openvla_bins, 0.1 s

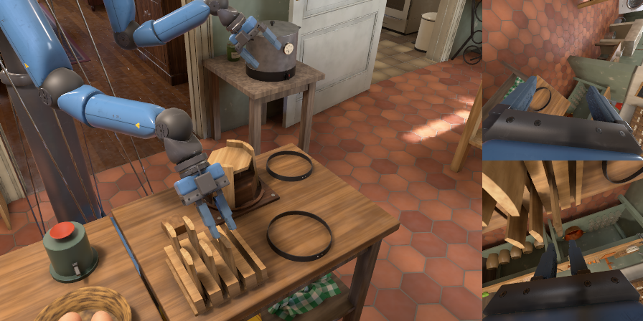R -37 134 787, 43 90 2, 85 -41 32, 26. L 82 -346 1291, 71 63 33, 66 -42 -62, 94. Base. Camera 743, -1 -82 -58

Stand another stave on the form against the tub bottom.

128 130 129 129 127 129 70 128 128 128 128 128 128 255 128 128 128
